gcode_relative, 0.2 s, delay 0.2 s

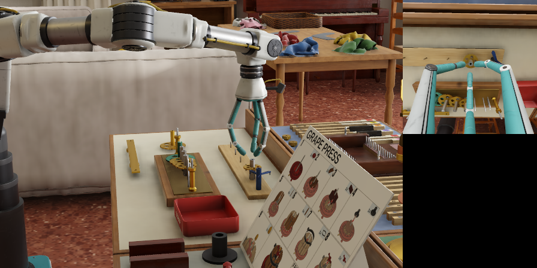R 688 -321 97, 0 0 -100, -61 -80 0, 26, tips 0 -19 200, 17 10 200, -17 10 200. Camera 84 -1964 616, 26 93 -26, 96 -28 -2

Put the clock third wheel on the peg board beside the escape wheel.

G91 G1 X-42.1 Y8.9 Z6.1 A0.0 B-0.2 C0.0 S26.0
